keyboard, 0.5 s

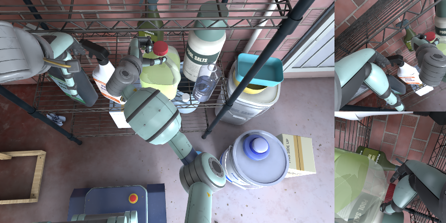R -15 542 446, 77 41 48, -53 0 85, 40, tips 15 9 124, 15 85 126, 6 44 74, -10 40 66. L -202 416 278, 0 100 0, 6 0 -100, 96, tips 15 12 123, 21 -106 124, 4 -106 125, -13 -107 122. Camera 793, 3 92 39, 100 -4 0

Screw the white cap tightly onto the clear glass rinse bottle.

R> a8 s61 q6 x1
